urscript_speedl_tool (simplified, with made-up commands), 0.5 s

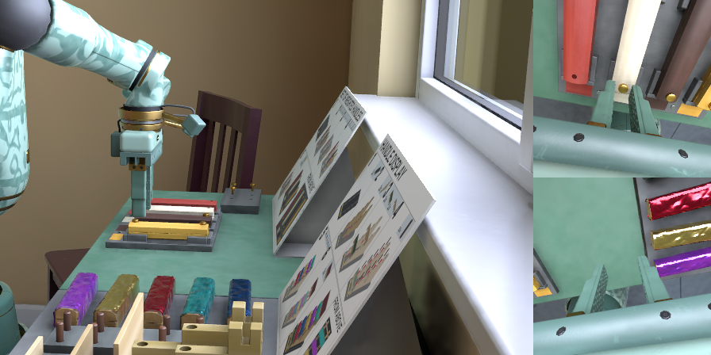R -182 333 1336, 0 100 0, -2 0 -100, 39. L -220 399 1677, 0 100 0, -3 0 -100, 19. Camera 460, 1 21 98, 100 -4 0

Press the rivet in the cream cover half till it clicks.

right: speedl(in_tool([0.000, 0.000, 0.000, 0.00, 0.00, 0.00]), a=5)
right: rq_move(165)
left: speedl(in_tool([-0.001, -0.025, 0.016, 0.00, 0.00, 0.00]), a=5)
left: rq_move(211)
